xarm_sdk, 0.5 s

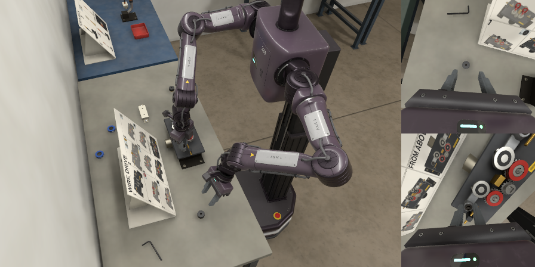R 459 69 102, 0 0 -100, -70 -71 0, 22. L 407 354 121, 42 11 -90, 25 -97 0, 50. Base. Camera 551 923 1224, -12 -62 -77, -98 20 0
right.set_servo_cartesian([459.2, 68.9, 102.1, -180.0, -0.2, -44.8])
right.set_gripper_position(168)
left.set_servo_cartesian([407.3, 354.4, 120.9, 179.9, -26.0, 14.7])
left.set_gripper_position(384)
base.move(0.0, 0.0, 0.0)

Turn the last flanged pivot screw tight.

right.set_servo_cartesian([458.7, 68.6, 102.4, -180.3, 0.0, 21.8])
